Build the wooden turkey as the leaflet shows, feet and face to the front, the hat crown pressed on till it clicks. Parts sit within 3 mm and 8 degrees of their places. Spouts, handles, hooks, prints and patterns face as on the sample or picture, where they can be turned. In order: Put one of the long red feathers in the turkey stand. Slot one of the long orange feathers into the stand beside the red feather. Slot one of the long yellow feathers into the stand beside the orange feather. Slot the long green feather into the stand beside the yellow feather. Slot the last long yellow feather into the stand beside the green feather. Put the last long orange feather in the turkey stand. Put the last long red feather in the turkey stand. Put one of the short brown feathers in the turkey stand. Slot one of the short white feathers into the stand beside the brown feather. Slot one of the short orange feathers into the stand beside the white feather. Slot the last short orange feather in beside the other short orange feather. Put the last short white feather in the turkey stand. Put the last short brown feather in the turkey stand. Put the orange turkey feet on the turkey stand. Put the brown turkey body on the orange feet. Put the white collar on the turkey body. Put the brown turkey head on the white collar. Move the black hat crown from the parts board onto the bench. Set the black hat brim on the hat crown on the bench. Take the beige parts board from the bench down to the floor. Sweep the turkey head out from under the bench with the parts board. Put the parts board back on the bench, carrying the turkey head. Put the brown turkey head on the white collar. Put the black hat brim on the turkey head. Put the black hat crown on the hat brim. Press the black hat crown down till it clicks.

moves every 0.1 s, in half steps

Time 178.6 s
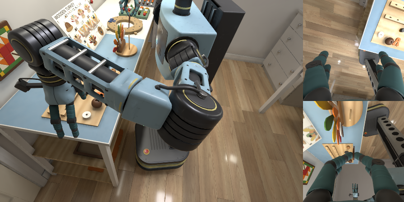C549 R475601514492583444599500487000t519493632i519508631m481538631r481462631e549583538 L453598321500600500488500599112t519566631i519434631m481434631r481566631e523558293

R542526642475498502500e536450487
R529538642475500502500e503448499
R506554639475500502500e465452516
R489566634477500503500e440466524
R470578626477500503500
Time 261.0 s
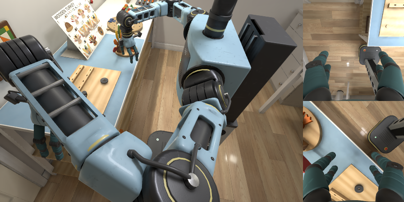C549 R479644464508599507560501420081t519451631i519549631m481549631r481452631e538584503 L452598306500600500514500599112t519566631i519434631m481434631r481566631e513558262

R545508465495550507500
R548502468497550507500
R549496471498550506500
R550490474498552506500
R552486474498552506500
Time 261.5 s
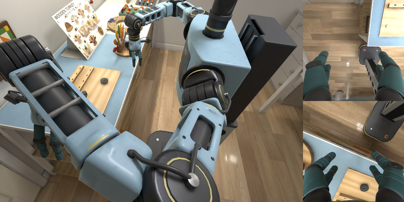C549 R487645458505600503529501404081t519451631i519549631m481549631r481452631e544583505 L452598306500600500514500599112t519566631i519434631m481434631r481566631e513558262

R554482475497550507500
R553482477498550506500
R550486480498546506500
R545494482498540504500
R531498489498528504500
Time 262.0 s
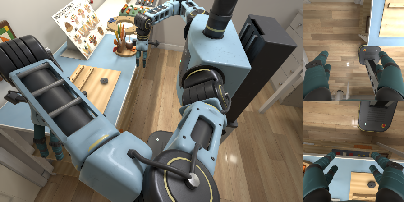C549 R497642453501600500495500400081t519451631i519549631m481549631r481452631e552581506 L452598306500600500514500599112t519566631i519434631m481434631r481566631e513558262

R518500494
R508500497500506500500
hold
hold
R502500501
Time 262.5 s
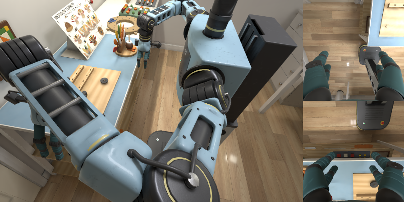C549 R500642452500600500486500401081t519451631i519549631m481549631r481452631e553581506 L452598306500600500514500599112t519566631i519434631m481434631r481566631e513558262

hold
B494500500
B484500500
B472500500
B461500500
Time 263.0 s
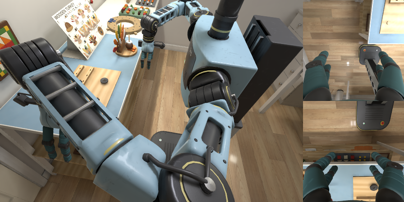C549 R505642451501600500486500401081t519451631i519549631m481549631r481452631e560581505 L457599306501600500514500599112t519566631i519434631m481434631r481566631e519558261

B451500500
B443500500
B437500500
B434500500
B432500500
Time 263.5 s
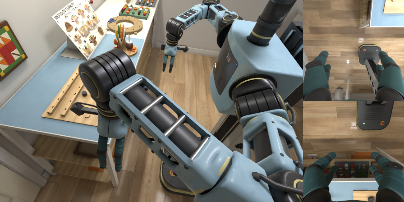C549 R539642446500600500486500401081t519451631i519549631m481549631r481452631e589581501 L492598301500600500514500599112t519566631i519434631m481434631r481566631e549558257

B432500500
B434500500
B439500500
B446500500
B454500500
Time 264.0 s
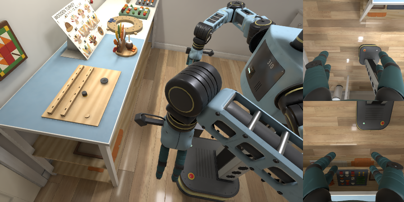C549 R571642442500600500486500401081t519451631i519549631m481549631r481452631e622581496 L524598296500600500514500599112t519566631i519434631m481434631r481566631e581557252

B463500500
B474500500
B486500500
hold
hold
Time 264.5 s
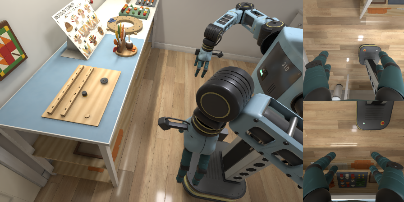C549 R580642441500600500486500401081t519451631i519549631m481549631r481452631e634581495 L533598295500600500514500599112t519566631i519434631m481434631r481566631e593557251

hold
hold
hold
hold
R502504501 L502504501
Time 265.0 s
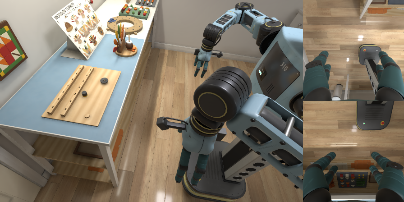C549 R580642441500600500486500401081t519451631i519549631m481549631r481452631e634581495 L533598295500600500514500599112t519566631i519434631m481434631r481566631e593558251

R500512500e498512499 L500512500e497510501
R500522500e498522499 L500520500e497520501
R502530501e498534499 L503530499e499532502
R503540499e498544499 L503540499e499542502
R503550499e498552499 L502550501e499550502
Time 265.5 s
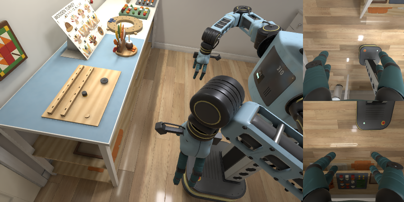C549 R580647441500600500486500401081t519451631i519549631m481549631r481452631e634585495 L532604295500600500514500599112t519566631i519434631m481434631r481566631e593562251

R502560501e498558499 L502560501e497558501
R502568501e498562499 L502568501e498562499
R502568501e498560499 L503568499e498562499
R503562499e498558499 L503562499e500558500
R503558499e498558499 L503558499e500558500
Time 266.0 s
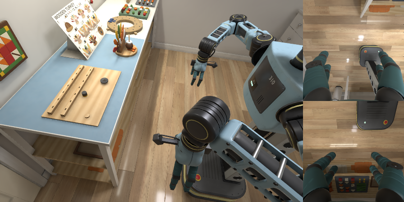C549 R580659441500600500486500401081t519451631i519549631m481549631r481452631e634596495 L532615295500600500514500599112t519566631i519434631m481434631r481566631e593573250

R500556500e498558499 L502556501e499556502
R500556500e498560499 L502556501e497558501
R500556500e498556499 L502554501e497556501
R502554501e500554500 L502552501e499554502
R503556499e500556500 L503554499e499556502
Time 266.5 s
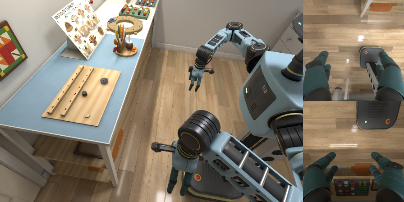C549 R580671441500600500486500401081t519451631i519549631m481549631r481452631e633608495 L532628295500600500514500599112t519566631i519434631m481434631r481566631e593585250

R503558499e500560500 L503558499e499558502
R503562499e498562499 L503562499e500560500
R502560501e498560499 L502560501e497558501
R502556501e500558500 L502556501e497556501
R500554500e500556500 L502554501e497554501
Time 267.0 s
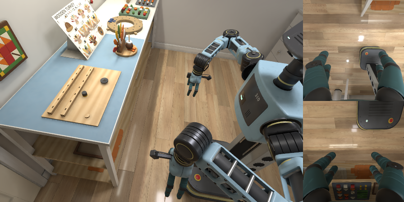C549 R580682441500600500486500401081t519451631i519549631m481549631r481452631e633619495 L532638295500600500514500599112t519566631i519434631m481434631r481566631e593596250

R502550501e500552500 L502550501e499552502
R502552501e498556499 L503552499e499554502
R502556501e500558500 L502556501e499558502
R502560501e498562499 L503558499e499560502
R501564498e498564499 L502562501e497564501
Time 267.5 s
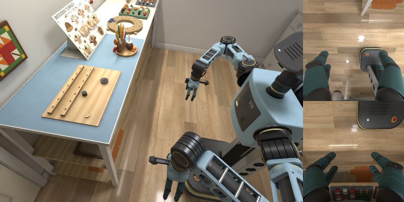C549 R580693441500600500486500401081t519451631i519549631m481549631r481452631e634630495 L532649295500600500514500599112t519566631i519434631m481434631r481566631e593607251

R501560498e498562499 L502558501e497560501
R501556498e498558499 L502558501e498558499
R502550501e500552500 L503552499e500552500
R502550501e500552500 L503552499e500552500
R502552501e500554500 L503552499e499552502
